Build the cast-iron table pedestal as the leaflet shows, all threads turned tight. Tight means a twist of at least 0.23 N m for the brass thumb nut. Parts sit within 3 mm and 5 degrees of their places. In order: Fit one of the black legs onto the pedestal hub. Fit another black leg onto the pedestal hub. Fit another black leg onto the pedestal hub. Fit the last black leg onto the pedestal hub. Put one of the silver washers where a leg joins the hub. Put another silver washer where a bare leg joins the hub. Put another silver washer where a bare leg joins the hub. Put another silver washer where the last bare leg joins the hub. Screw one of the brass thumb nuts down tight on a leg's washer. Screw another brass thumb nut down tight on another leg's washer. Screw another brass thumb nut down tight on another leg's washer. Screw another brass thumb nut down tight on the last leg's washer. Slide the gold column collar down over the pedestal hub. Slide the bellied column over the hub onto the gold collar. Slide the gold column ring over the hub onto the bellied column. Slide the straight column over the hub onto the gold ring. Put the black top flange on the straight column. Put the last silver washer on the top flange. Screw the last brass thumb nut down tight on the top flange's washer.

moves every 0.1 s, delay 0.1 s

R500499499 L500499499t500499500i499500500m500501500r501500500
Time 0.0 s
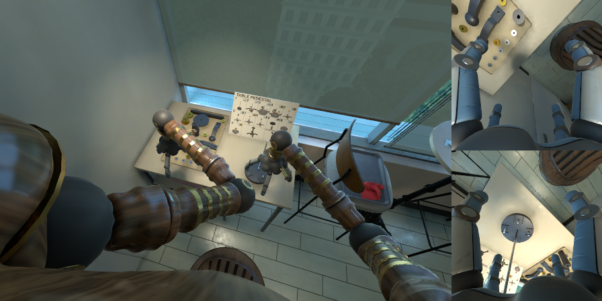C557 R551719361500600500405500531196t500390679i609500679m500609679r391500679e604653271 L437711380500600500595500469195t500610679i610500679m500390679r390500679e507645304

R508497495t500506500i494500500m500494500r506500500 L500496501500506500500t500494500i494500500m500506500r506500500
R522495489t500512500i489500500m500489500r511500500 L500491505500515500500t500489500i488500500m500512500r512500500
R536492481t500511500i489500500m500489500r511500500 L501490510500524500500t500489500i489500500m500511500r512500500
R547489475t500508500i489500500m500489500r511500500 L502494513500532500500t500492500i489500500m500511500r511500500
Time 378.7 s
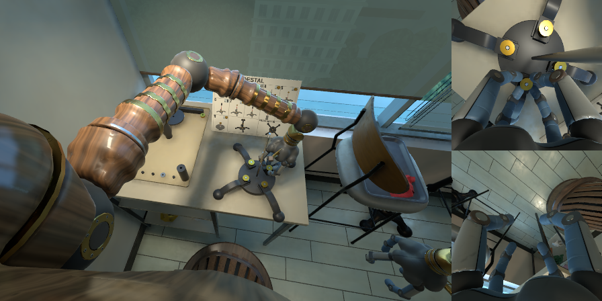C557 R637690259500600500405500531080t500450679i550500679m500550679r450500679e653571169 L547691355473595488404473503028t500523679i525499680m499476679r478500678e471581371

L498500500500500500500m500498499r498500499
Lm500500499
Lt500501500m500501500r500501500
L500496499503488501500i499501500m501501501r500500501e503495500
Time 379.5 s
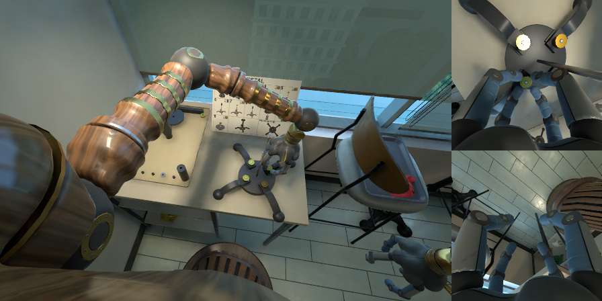C557 R637690259500600500405500531080t500450679i550500679m500550679r450500679e654571169 L548689356473595488415470457031t500525679i526500679m500475679r475500678e472579371

L499499499513456505500
L498499500513456505500e502498500
L498499499512456505500
L499499499512457505500e505499499
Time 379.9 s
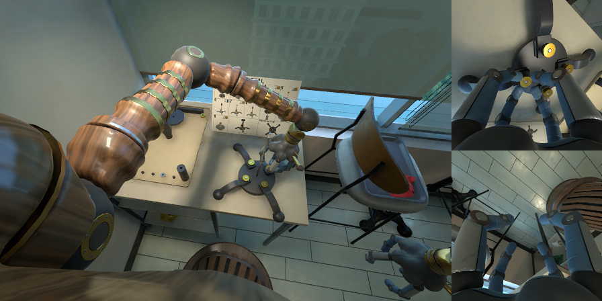C557 R637690259500600500405500531080t500450679i550500679m500550679r450500679e654571169 L548689356473595488465478409031t500525679i526500679m500475679r475500678e472578371

L499499499513457506500
L499499500513456506500e505497499
L499500499512456505500
L499499500512457505500e502496500
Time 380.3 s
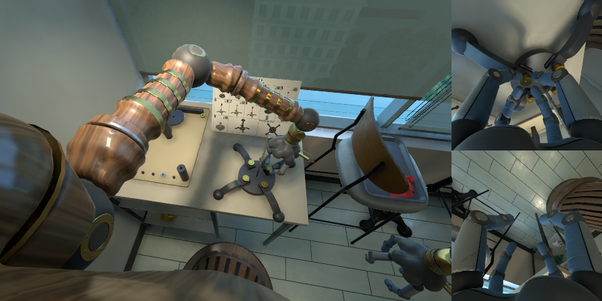C557 R637691259500600500405500531080t500450679i550500679m500550679r450500679e653571169 L548689356472595488531497405031t500525679i526500679m500475679r475500678e473577371

L498501499513457505500
L497503498513457506500
L497505498511462505500e505501498
L498503499506478502500
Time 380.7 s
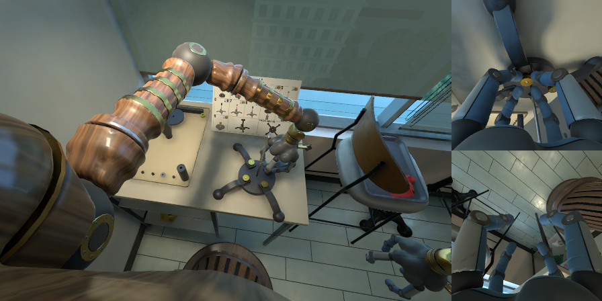C557 R637690259500600500405500531080t500450679i550500679m500550679r450500679e654571169 L547690355472595488582517445031t500525679i526500679m500475679r475500678e473576371

hold
hold
hold
L498501499t500495499i497500500m500504499r503500500
L499502499499503500500t500494499i495500500m500506499r504500500
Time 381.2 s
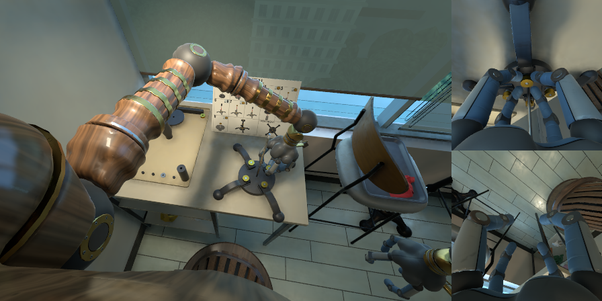C557 R637691259500600500405500531080t500450679i550500679m500550679r450500679e654571169 L547691355473595488587519455031t500525679i526500679m500475679r475500678e474576371

L499501499495519498500t500499500m500505500r504500500
L498500499490535496500i501500500m500499500r505500500e503505499
L498500499488542494500t500497499i496501498m500503498r503500499
L498499499488544494500t500492496i490502495m500508495r506500496e502505499
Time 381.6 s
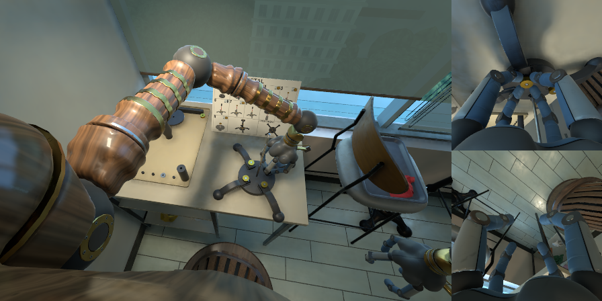C557 R637691259500600500405500531080t500450679i550500679m500550679r450500679e653571169 L547692355472595488572512432026t500523679i524499679m500478679r478500679e474577371

L498499499488544494500t500489495i485502493m500513494r511499494
L499499499487544495500r510499494e502503499
L499499499487544495500i486502493m501511495
L499499499487544495500r510498495e501502499
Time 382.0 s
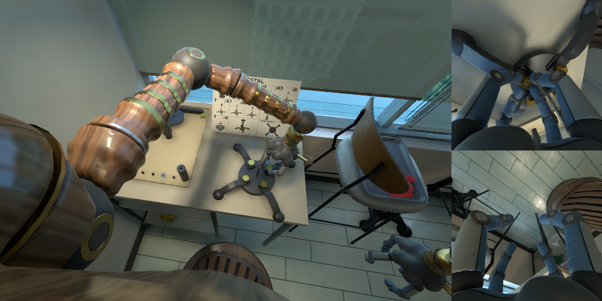C557 R637690259500600500405500531080t500450679i550500679m500550679r450500679e654571168 L547692355473595488514492401022t500522679i523499679m499480677r480501678e473578371

L498499498487543494500i486503493m502510495
L498499498487543494500m502509496e502504499
L498499498487544495500
L498500498487544495500e502502499
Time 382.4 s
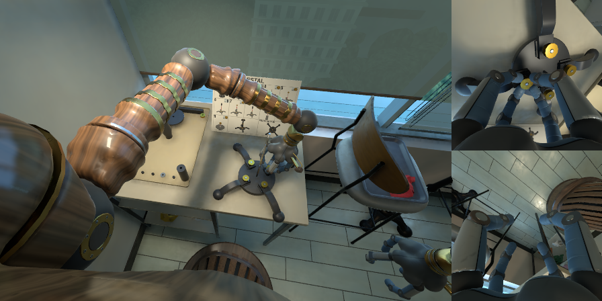C557 R637690259500600500405500531080t500450679i550500679m500550679r450500679e653571168 L547691355473596488449475417022t500522679i522499679m499480677r480501678e472579371

L498500498487544495500
L498500498487544495500
L497501498487543495500e501504499
L497501498490532496500
